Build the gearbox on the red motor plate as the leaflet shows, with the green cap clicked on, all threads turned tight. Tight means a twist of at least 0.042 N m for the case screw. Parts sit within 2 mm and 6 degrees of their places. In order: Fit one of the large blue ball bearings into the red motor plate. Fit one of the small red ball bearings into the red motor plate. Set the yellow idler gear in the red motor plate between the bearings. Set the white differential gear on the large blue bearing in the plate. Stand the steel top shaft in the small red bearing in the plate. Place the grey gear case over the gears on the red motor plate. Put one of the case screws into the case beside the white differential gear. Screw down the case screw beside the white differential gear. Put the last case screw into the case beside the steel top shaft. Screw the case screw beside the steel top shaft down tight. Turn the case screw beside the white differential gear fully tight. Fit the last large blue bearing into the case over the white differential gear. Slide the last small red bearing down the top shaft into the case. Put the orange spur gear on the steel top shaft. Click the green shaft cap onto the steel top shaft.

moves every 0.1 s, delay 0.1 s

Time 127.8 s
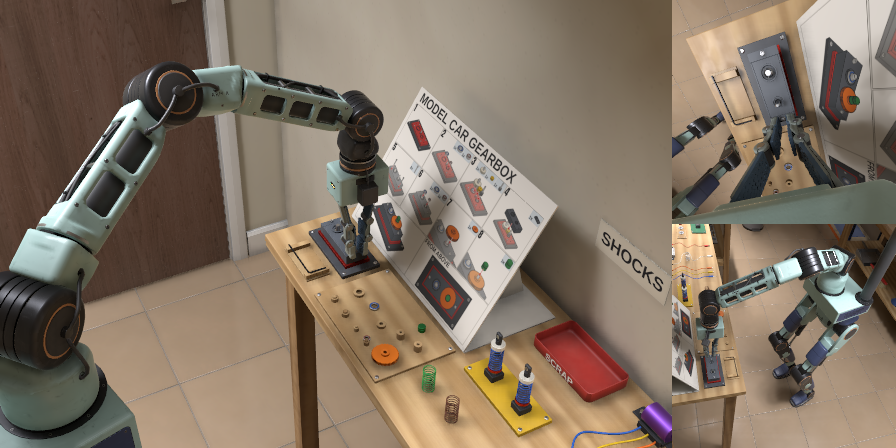C539 R502765564500600499591501542012e432661524

R500491501500499500500
R497483506500495500500
R493479512500489500500
R488486522500480500500
R484495529500472500500
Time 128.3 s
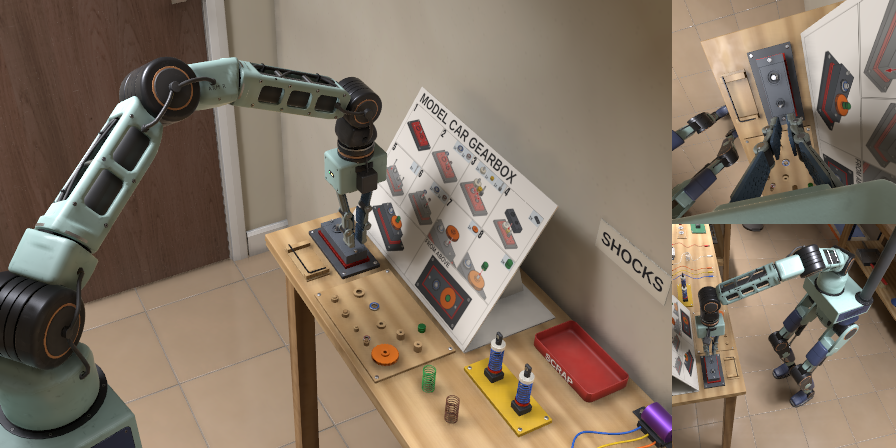C539 R500758568500600499585500553012e430659523

R482499534500469500500
R482500533500470500500
R483502531500470500500e497515508
R484505529500473500500
R489513519500483500500
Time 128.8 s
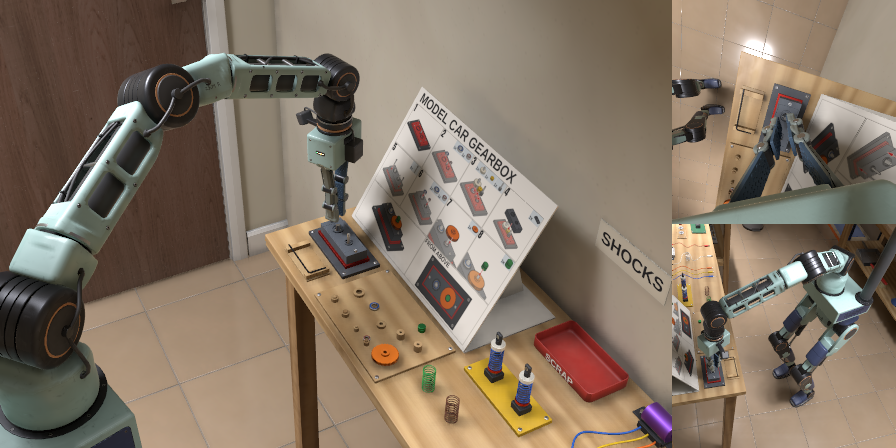C539 R490758587501600499539501592012e429666527

R495520508501492500500
R499518502
R500512500
R500506500500500500500
hold
